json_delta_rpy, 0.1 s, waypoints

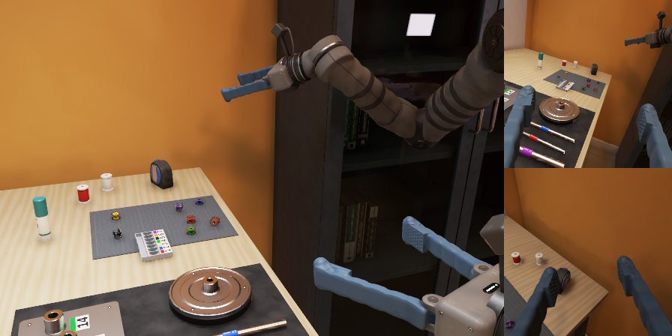R 508 -595 274, 74 -59 -33, -53 -81 25, 72. L 434 96 219, 42 -90 -7, -90 -43 7, 124. Camera 631 529 493, -13 -93 -36, -99 14 0

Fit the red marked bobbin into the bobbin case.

{"right": {"position": {"x": 31.3, "y": 43.4, "z": -43.5}, "rotation": {"roll": 4.0, "pitch": -0.2, "yaw": 3.0}, "grip": 0.48}, "left": {"position": {"x": 0.0, "y": 0.1, "z": 0.0}}}
